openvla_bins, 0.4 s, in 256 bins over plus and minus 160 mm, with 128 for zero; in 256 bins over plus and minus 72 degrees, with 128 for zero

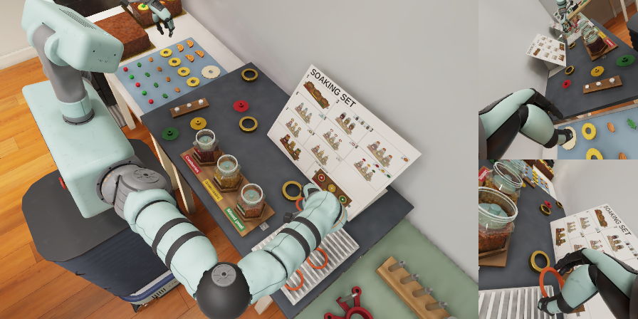R 190 129 856, 3 55 84, 10 -83 54, 50, tips 13 8 104, 20 72 106, 5 71 106. L -272 -469 1112, -3 54 84, -91 -36 20, 11, tips 12 -23 104, 12 -56 106, 6 -36 62. Base. Camera 1745, 2 -54 -84

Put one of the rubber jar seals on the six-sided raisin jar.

70 85 125 129 114 109 157 128 128 128 128 128 128 128 128 128 128 128 128 128 128 128 35 128 128 128 128 128 128 128 128 128 128 128 128
